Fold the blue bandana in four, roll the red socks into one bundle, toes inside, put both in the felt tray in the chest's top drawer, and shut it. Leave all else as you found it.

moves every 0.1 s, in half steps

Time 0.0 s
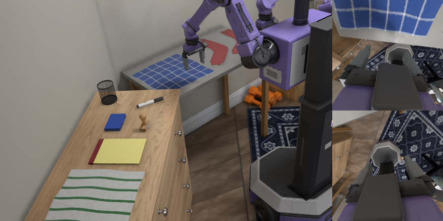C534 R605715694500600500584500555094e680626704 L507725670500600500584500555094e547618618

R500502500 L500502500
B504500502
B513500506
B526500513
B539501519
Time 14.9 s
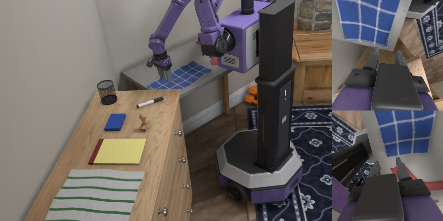C534 R526727703495600493435502576047e581641764 L467728651507600501566496425047e523611641

R466440540508500499503 L463434547505502507503e516508550
R482464523 L478458528
R491482510 L488476514503500504500
hold
hold
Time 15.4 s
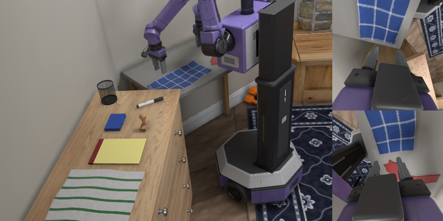C534 R521718709496600496435500576050e584639764 L462719657504600502565499424050e528611646

L500494500
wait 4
L498490500
L498486500e487506518
R502502498
hold
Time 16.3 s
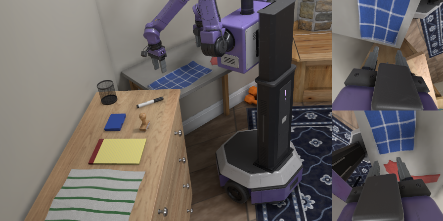C534 R521718709496600497435500576050e584639764 L462718657504600502565499424050e529611647

hold
hold
R487506508500490500500 L505500517500490502500
R471510521500480500500 L513504540500480502500
R446516541502466498500 L522512573498466500500
R425522559501454496500e454572518 L533522598498454498500e489524569
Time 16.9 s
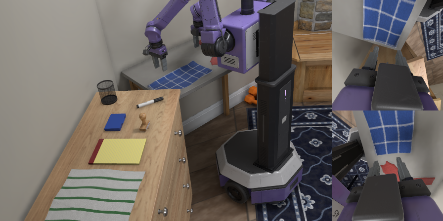C534 R517720711497600496429500570050e582642765 L463718663503600503572500430050e531612650

R407528572501444494500e443588514 L540532619495444495500e476524561
R396532580501436494497e436596505 L545536632495436495497e461520547
R391534585501432494500e432598491 L546536640495432495500e448522539
R389532586503430495500e427596476 L548536642497432494500e438524543
R391532585503432495500e424594458 L548536642497432494500e435530549
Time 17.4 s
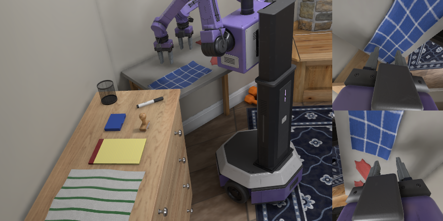C534 R496725728504600497406504533047e571658765 L470724689504600500594496467047e529615657

R396534582503434495500e421592440 L547538636497434494500e435538558
R409542574501442496500 L543546623497440496500e433544562
R427550561501452496500 L537552601497450496500e433548562
R456554538502468498500 L525556567500468498500e434546552
R481550517 L515554532e440542542
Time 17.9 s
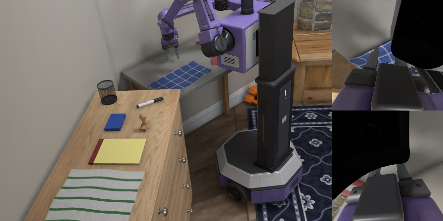C534 R477734742509600500401509495047e558672754 L478733713507600500600493506047e521620666

R498536502 L508540509
hold
hold
R506500499500500502500
hold
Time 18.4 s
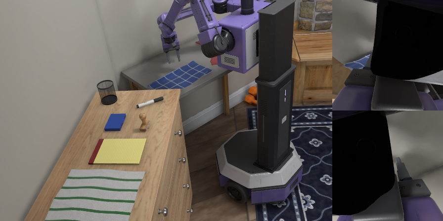C534 R477738743508600501401508492047e558675753 L479738714507600500599493508047e518622667

hold
hold
hold
L504504497
L504506497
L504508497
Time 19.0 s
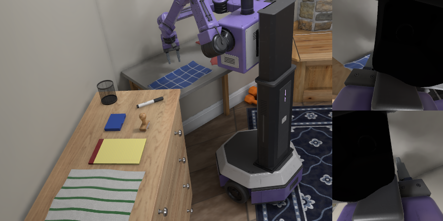C534 R477738743508600500401508492047e558675753 L479738714507600500599493508047e518622667

hold
L504502497
hold
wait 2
B500500504
B501500514
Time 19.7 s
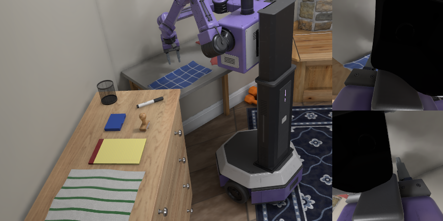C534 R476738742508600500401508492047e558675753 L479739714507600500599493508047e517622667

B503500530
R503500495 L499502496500498500500 B505500545
R501500496 L499502494 B506500558
R501500496 B506500568
B507501575
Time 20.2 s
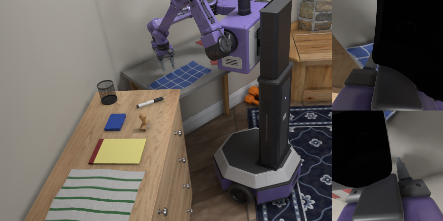C534 R463738725508600502403508477047e541675748 L470739697507600501597493524047e516622657

R507500495 B507501579
L504500497 B508501580
B507501577
B507501571
B506501563
